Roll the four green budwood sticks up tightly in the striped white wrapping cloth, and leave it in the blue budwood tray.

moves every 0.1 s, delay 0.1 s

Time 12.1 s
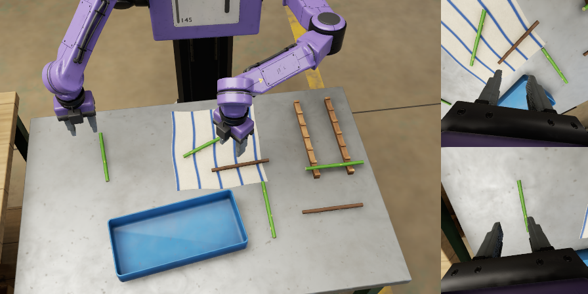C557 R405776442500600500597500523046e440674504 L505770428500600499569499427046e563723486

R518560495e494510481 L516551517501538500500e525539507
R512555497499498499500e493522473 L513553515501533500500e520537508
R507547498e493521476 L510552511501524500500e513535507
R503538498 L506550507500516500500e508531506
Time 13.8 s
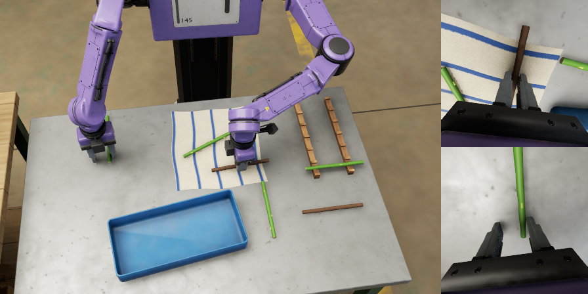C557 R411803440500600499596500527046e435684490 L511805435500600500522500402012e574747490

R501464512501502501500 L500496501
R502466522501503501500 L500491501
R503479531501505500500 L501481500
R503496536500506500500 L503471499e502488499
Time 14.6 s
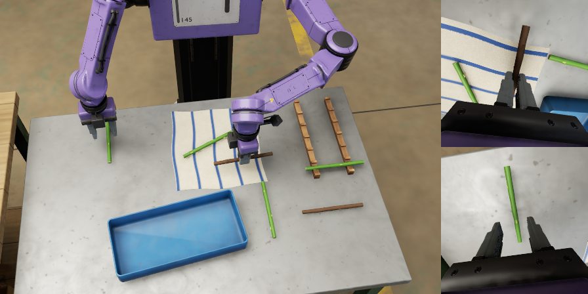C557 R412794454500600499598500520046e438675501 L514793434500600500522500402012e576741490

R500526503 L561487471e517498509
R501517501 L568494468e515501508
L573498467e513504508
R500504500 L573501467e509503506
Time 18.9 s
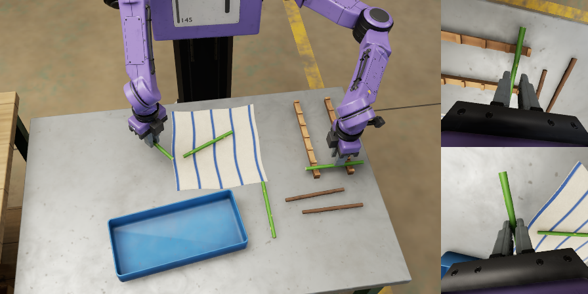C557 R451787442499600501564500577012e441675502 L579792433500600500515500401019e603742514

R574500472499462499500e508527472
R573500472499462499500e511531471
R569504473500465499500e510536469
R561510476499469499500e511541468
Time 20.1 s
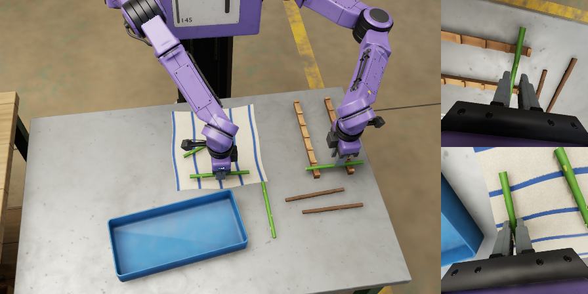C557 R496802425500600500489500599012e449705480 L579792433500600500515500401019e603742514

hold
hold
hold
R500500500500500500510 L500503500500500500528
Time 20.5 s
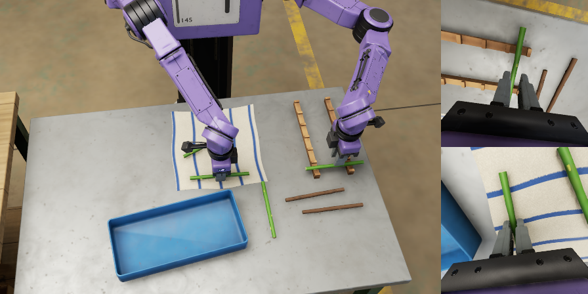C557 R496804425500600500489500599012e450706480 L579792433500600500515500401019e603742514

R500499500500500500507 L500507500
R500495500 L500512500
R500488500 L500515500
R499478501 L500517500
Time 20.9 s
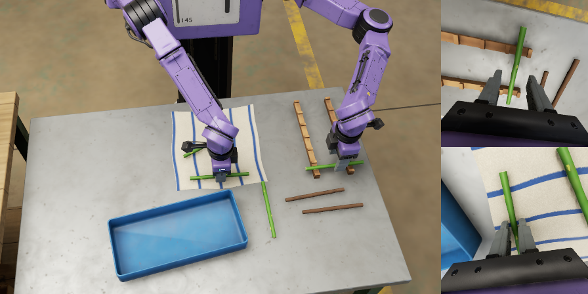C557 R496803425500600500489500599019e450706480 L579795433500600500515500401047e603743514

R498469504500498500500 L500517500
R496467512500494500500 L500514501500499500500
R493471523500489500500 L500510501
R489483538500482500500
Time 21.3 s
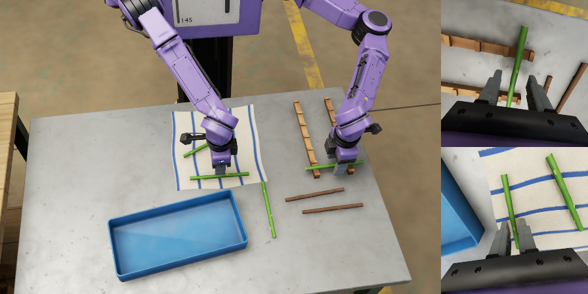C557 R496794427500600500485500599019e448700482 L579800433500600500516500401047e603744514

R485495550500477500500 L500502500
R483506555500474500500
R484511553501475500500
R487511544501479500500
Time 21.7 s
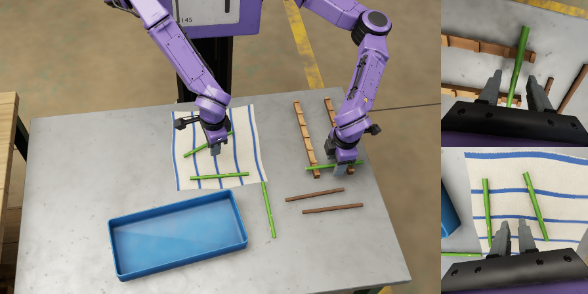C557 R491793442500600499461501592019e442689488 L579801434500600500516500401047e603745514

R491509532501485500500
R494505519501491500500
hold
hold
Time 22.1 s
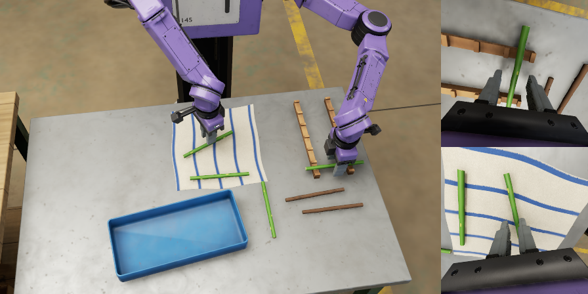C557 R488795452500600500446500584019e438684491 L579801433500600500516500401047e603745514

R500501501
hold
hold
R500503500500500500528 L500500500500500500460
R500506500 L500500500500500500460
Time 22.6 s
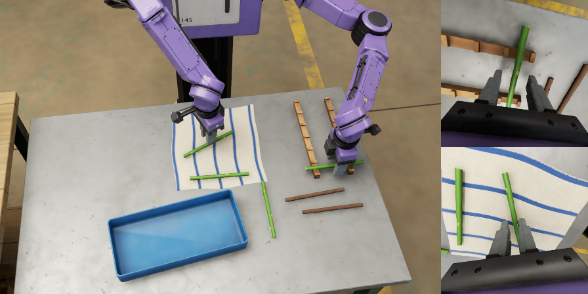C557 R487796453500600500446500584019e438684491 L579801433500600500516500401045e603745514

R500512500 L500500500500500500470
R500515500 L499499500
R500518500 L499496500
R500518500 L499492500
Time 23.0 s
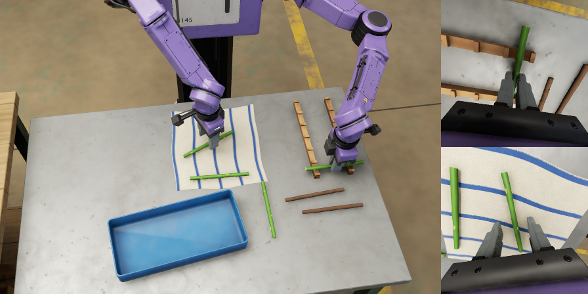C557 R488799453500600501446500584047e439686489 L579801433500600500516500401012e603745514

R499514500 L498483500
R499510500499501500500 L494475500
L483470500e497493495
L470470500500501500500
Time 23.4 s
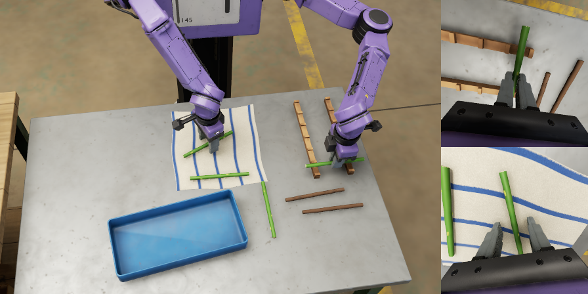C557 R487804453500600500446500584047e441688488 L578795433500600500516500401012e603743514

R500500500500500500500 L453477500
L440485500
L435493500500501500500e480496477
L438496500e479499478
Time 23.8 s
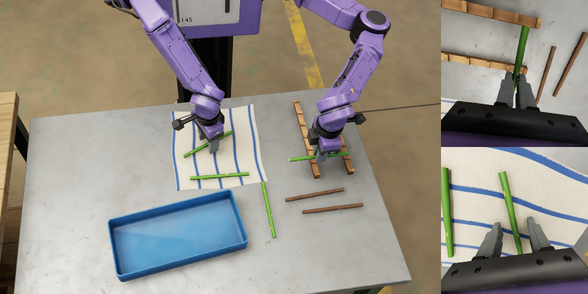C557 R487804453500600500446500584047e441688488 L563788433500600500515500401012e600740509

R500500500 L451499500500501501500e481500481
L465499500500501501500e486501487
L480500500
L490500500
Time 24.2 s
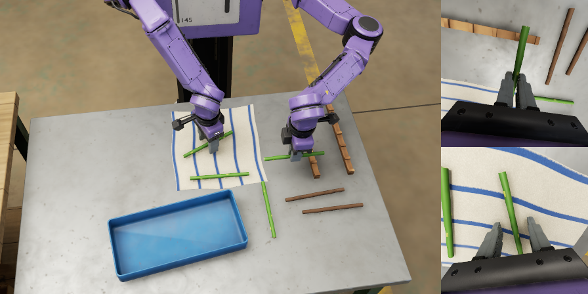C557 R487804453500600500446500584047e441688488 L547787432500600500514500401012e594740502

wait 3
R500500500500500500460
R500500500500500500460
R500500500500500500460
hold
hold
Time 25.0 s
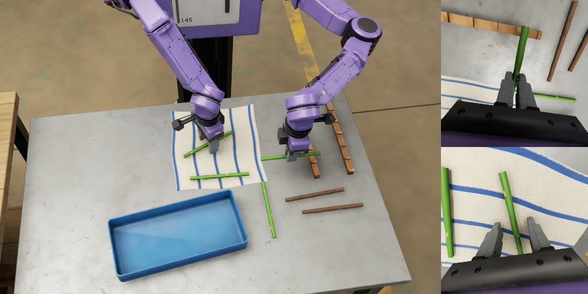C557 R487804453500600500446500584047e441688488 L546788432500600500514500401012e593740502

hold
R500500500500500500474
hold
hold
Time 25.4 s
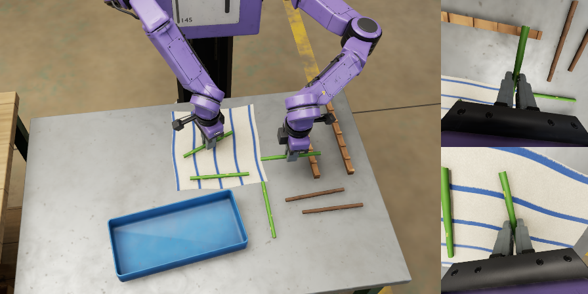C557 R487804453500600500446500584012e441688488 L546787432500600500514500401012e593740502

hold
R500499500
R500497500
R500494500
R500485501
R500476500
R502467495500503500500
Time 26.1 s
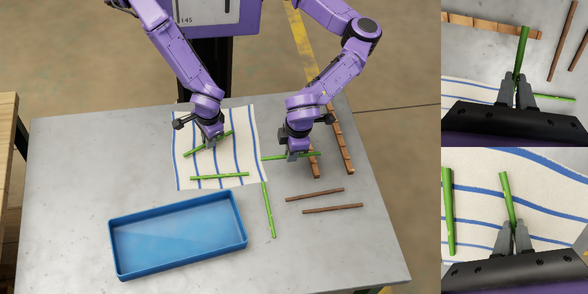C557 R488803452500600500446500584012e441687488 L546788432500600500514500401012e593740502

R504463487500508500500
R509467474500516500500
R514475463500522500500
R517491456501526500500
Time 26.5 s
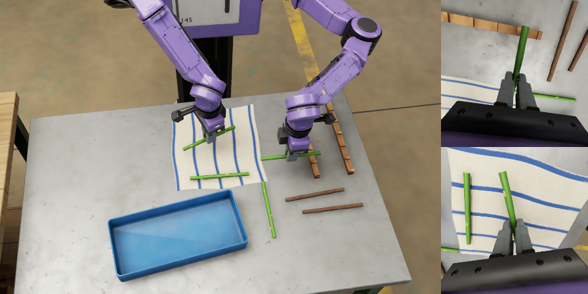C557 R489791449500600500453500588012e439684491 L546787432500600500514500401012e593740502

R517506454500527500500
R514521461500523500500
R510531472499517500500
R506534484
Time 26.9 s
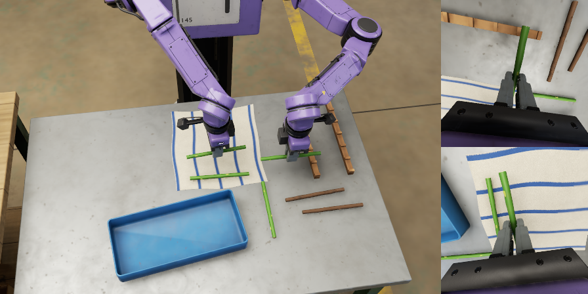C557 R494791435500600501480499598012e445692487 L546788432500600500514500401012e593740502

R502533493e506522488
R501526498499502500500e500516491
R500518500e496511492
Re497506496
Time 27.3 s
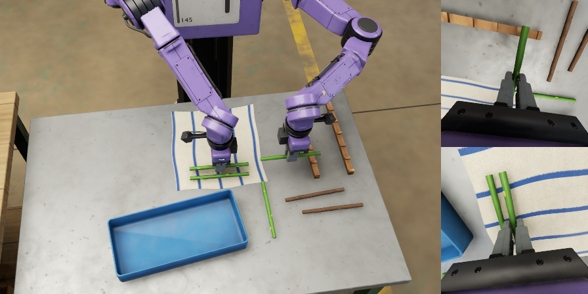C557 R496802431500600500489500599012e448700482 L546787432500600500514500401012e593740502

hold
R500501500
hold
hold
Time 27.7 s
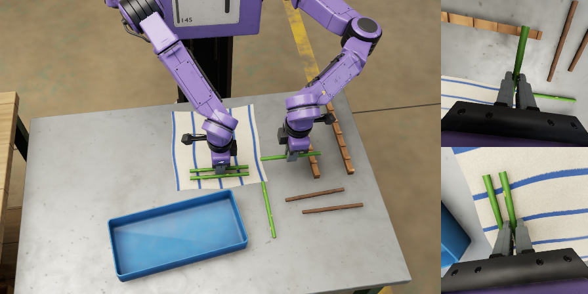C557 R496804431500600500489500599012e448702481 L546788432500600500514500401012e593740502

hold
R500500501500500500510
R500500501500500500507
hold
hold
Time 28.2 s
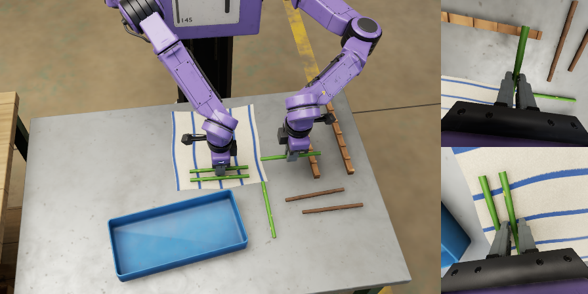C557 R496804431500600500489500599019e448702481 L546787432500600500514500401012e593740502

R500497500
R500491500
R499482500 L496500501
R497472500 L489500501
R489465501 L477500503
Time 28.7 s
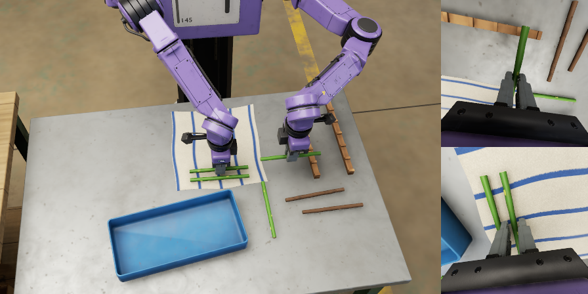C557 R496802431500600500489500599019e447701482 L545788432500600500514500401012e593740501

R478463502 L463499504500501500500
R463469504 L448499506e476500482
R448478505 L435499507e467499477
R435488506 L427500508500501500500e460500475
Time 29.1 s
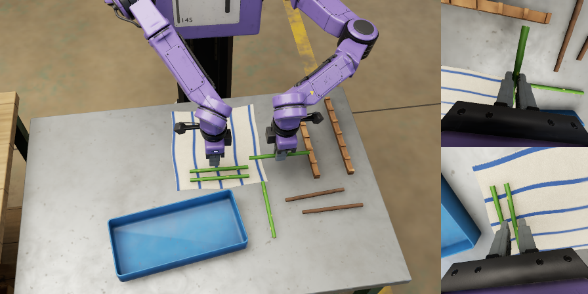C557 R490791431500600500489500599019e442692485 L535787433500600500514500401012e588739498

R426495507 L423501508e455498475
R422498508 L426504508500502500500e453499477
R420500508 L434509507e455502481
R423500508 L447518506e464508488
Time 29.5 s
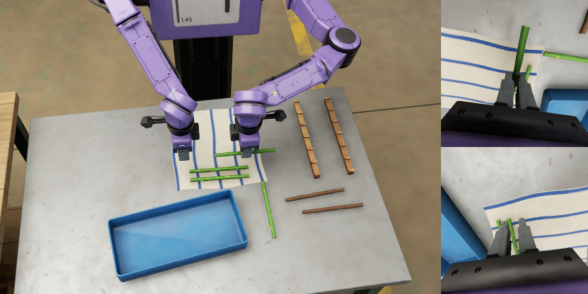C557 R471787433500600499489501599019e426684488 L514788435500600501513500401012e574739489

R430500507 L461527505e473513493
R443501506 L475533503e482517497
R457501505 L488535501e490520500
R472500503 L496531500
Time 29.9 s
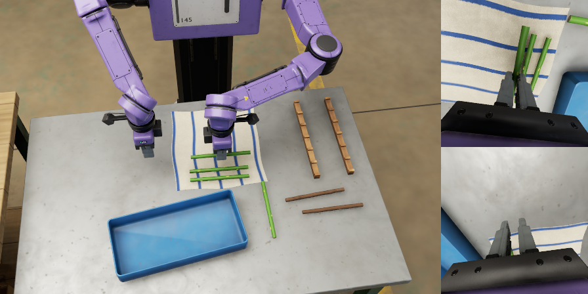C557 R444787435501600500489500599019e411681492 L496795437500600501511501401012e564742486

L500522500
L501513500
R498500500500500500500
hold
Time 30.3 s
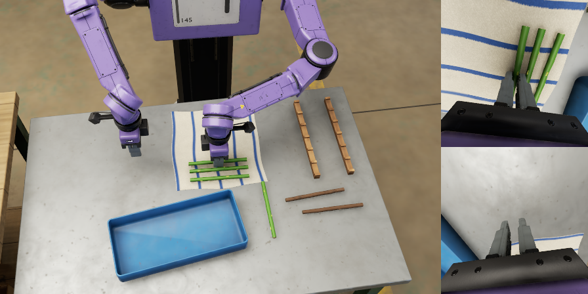C557 R437787435500600500489500599019e407680494 L495804437500600500511500401012e563747486

L500501500
hold
hold
L500499500500500500510
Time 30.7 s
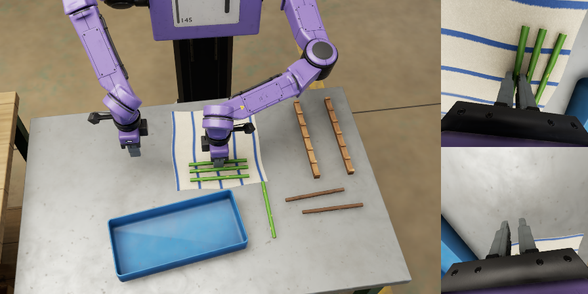C557 R437787435500600500489500599019e407681494 L495804437500600500511500401012e563747486

L500499500500500500507
hold
hold
hold
L500495501
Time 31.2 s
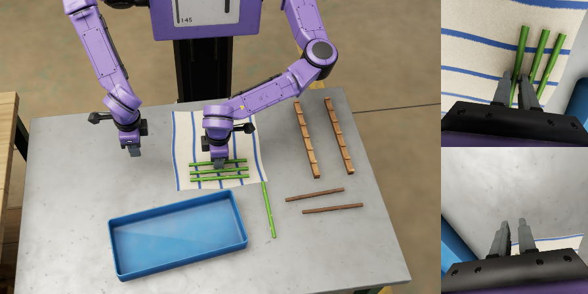C557 R437787435500600500489500599019e407681494 L495804437500600500511500401019e563747486

L500489501
L501478500
L502470499500498500500e503486499
L505465494499493501500
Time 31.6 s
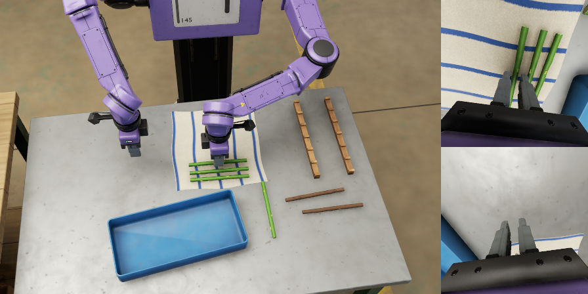C557 R437787435500600500489500599019e407681494 L495800437500600500512500401019e563745486

L509467490499487502500
L515476482498478504500
L521486476497470505500e513492503
L527496470497463507500e515498504
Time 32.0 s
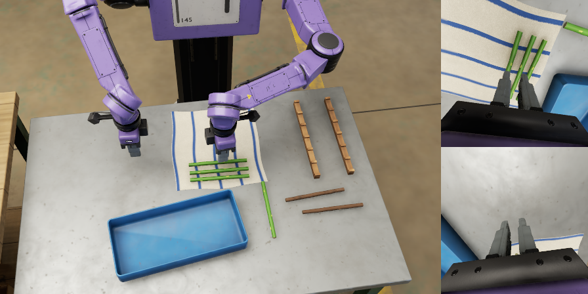C557 R437787435500600500489500599019e407681494 L498790433498600498528499404019e565739486

L530502467496459507500e517502506
L532506465495457507500e515502505
L532507464494456506500e513502505
L533507464493455506500e511501504
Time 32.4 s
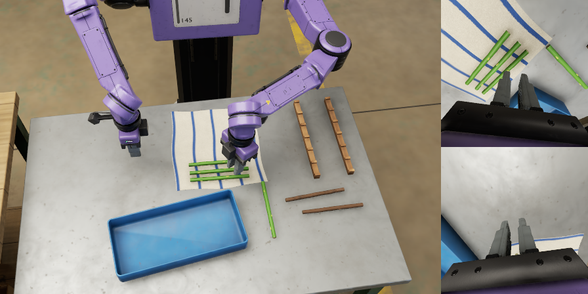C557 R437787435500600500489500599019e407681494 L508791422492599491568499427019e570739487

L534507464493455505500e508501503
L535507463492455504500e505500502
L534507464492456503500
L532506466492460502500
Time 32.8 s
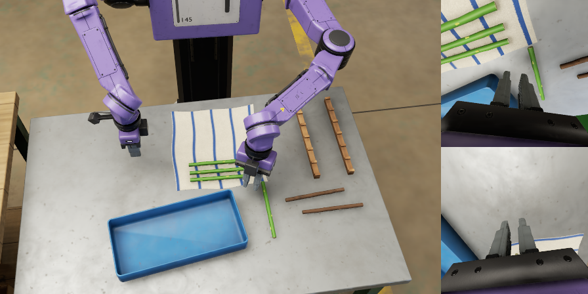C557 R437787435500600500489500599019e407680494 L519793410495598480595499470019e573739489

L528504471493464502500
L522503478494472501500
L516502484495480501500e497502499
L509501491497489500500e498503500
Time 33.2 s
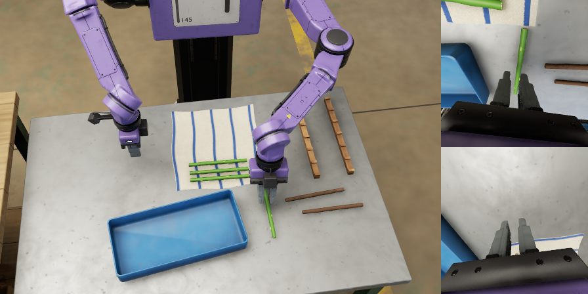C557 R437787435500600500489500599019e407680494 L529795402503596472600500508019e572738488

L504501496e500502501
hold
hold
hold
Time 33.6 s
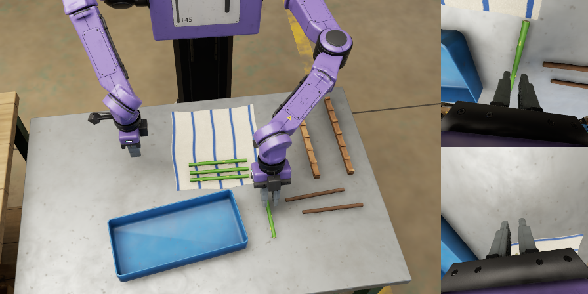C557 R437787435500600500489500599019e407680494 L530795400504596471599500515019e571739488

hold
L500503500500500500528
L500506500
L500512500
L500515500
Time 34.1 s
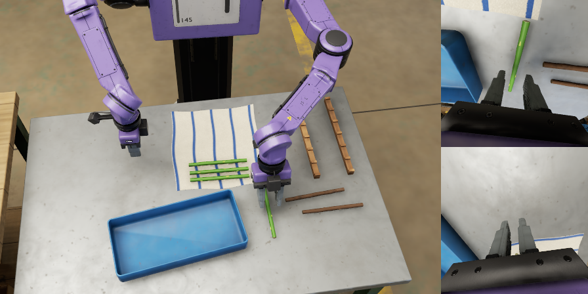C557 R437787435500600500489500599019e407680494 L530796400504596471599500515047e571739488

L500518500
L500518500
L500515500
L500510500
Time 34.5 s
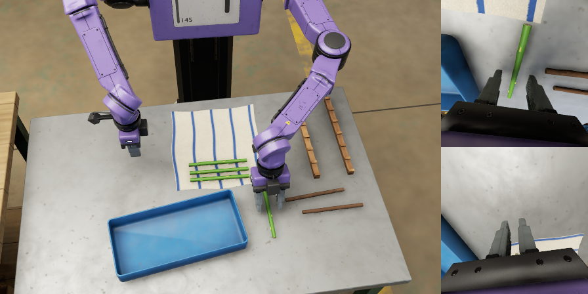C557 R437787435500600500489500599019e407680494 L530801400504596471599500515047e570741488

hold
hold
hold
hold
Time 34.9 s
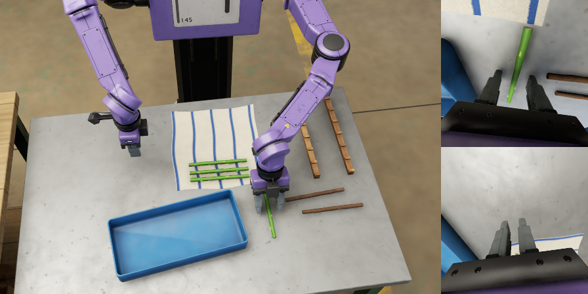C557 R437787435500600500489500599019e407680494 L530804400504596471599500515047e570742488

L500500501500500500460
L500500500500500500460
L500500500500500500460
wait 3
L500500500500500500470
